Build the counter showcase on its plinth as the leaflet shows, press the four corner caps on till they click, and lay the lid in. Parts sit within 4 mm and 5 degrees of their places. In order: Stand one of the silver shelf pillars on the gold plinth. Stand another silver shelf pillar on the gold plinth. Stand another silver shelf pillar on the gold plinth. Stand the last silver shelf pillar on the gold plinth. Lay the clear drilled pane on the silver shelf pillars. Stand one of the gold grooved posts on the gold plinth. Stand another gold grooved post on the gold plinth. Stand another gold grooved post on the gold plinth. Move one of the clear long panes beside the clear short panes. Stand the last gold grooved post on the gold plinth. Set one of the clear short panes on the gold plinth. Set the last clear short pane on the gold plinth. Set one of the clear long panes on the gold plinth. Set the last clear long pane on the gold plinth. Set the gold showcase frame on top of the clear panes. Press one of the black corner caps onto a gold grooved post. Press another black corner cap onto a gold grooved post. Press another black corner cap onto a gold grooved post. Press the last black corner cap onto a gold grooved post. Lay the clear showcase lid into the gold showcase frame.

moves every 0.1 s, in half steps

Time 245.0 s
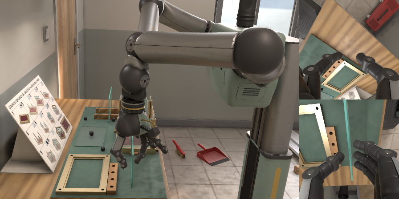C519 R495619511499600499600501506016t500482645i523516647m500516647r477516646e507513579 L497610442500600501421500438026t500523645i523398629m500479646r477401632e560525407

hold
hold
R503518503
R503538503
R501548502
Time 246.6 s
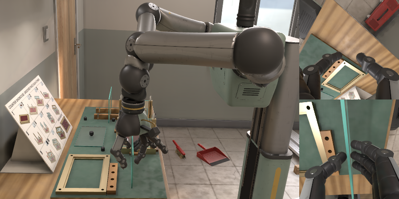C519 R495633512499600499600501506005t500487645i523511647m500509647r477511647e504522576 L497610442500600501421500438026t500523645i523398629m500479646r477401632e560525407

Rt500505500i500495500m500494500r500495500
Rt500505500i500495500r500495500
Rt500499500i500495500m500499499r500495500
Rt500508496i500496498m500494497r500497498
Rt500517491i500493496m500489495r500493496
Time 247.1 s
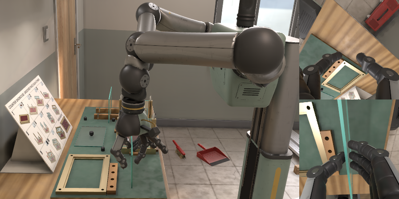C519 R495633512499600499600501506000t500488645i523506647m500506647r477507647e504522576 L497610442500600501421500438026t500523645i523398629m500479646r477401632e560525407

Rt500524487i500491495m500487494r500491495
Ri500491495r500490495
Ri500490495m500487494
Rm500486494
hold
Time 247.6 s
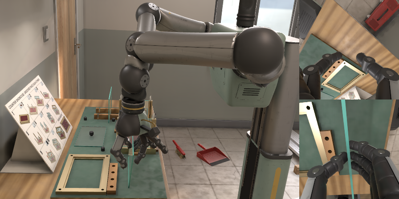C519 R495633512499600499600501506000t500491644i523507646m500506647r477507646e504522576 L497610442500600500421500438026t500523645i523398629m500479646r477401632e560525407

R503492503
R503470503
R501442502e512462508
R502416501e518448511
R504400501501500498500e521442514
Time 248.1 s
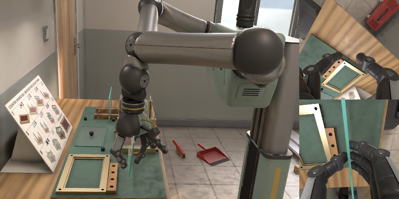C519 R495619512499600499600501506000t500491644i523507646m500506647r477507646e507514579 L497610442500600501421500438026t500523645i523398629m500479646r477401632e560525407

R501392502499500496500e523442513
R501394502
R501392504501500496500
R502392509501500496500
R507406533502500494500
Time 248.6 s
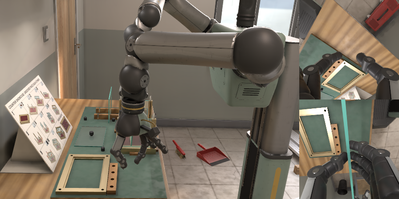C519 R495590513503600500600498507000t500491644i523507646m500506647r477507646e514499584 L497610441500600501421500438026t500523645i523398629m500479646r477401632e560525407

R512422560500500492500
R515454586501500490500
R518482603501500488500e503486584
R520496610502502486500e503494590
R521498608501500488500e505500589
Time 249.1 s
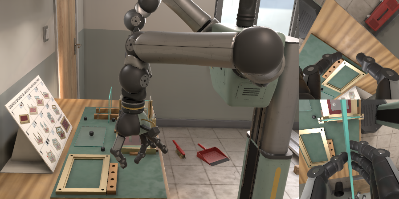C519 R499582538513599500599487506000t500491644i523507646m500506647r477507646e516492606 L497610442500600501421500438026t500523645i523398629m500479646r477401632e560525407

R521498606501500488500e510502588
R522498604501500488500
R521498608501500488500
R521498606501500490500e528504577
R518498595501500490500e537490559
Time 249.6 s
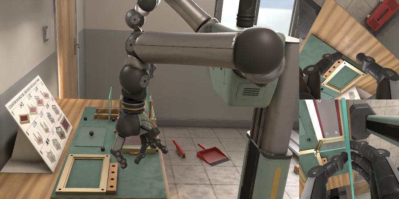C519 R504582567523597501597477506000t500491644i523507646m500506647r477507646e522493631 L497610442500600501421500438026t500523645i523398629m500479646r477401632e560525407

R518500582503500490500e535486544
R514510560502500492500e518498530
R509520542502500494500
R503522524501500496500
R502516509
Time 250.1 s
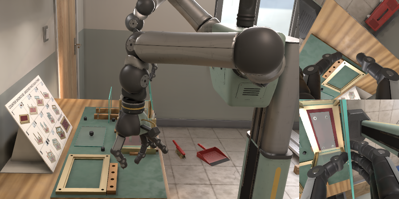C519 R506586579528596501596472506000t500491644i523507646m500506647r477507646e526494640 L497610442500600500421500438026t500523645i523398629m500479646r477401632e560525407

R501508502501500498500
R504502501
hold
hold
R502504501499500496500
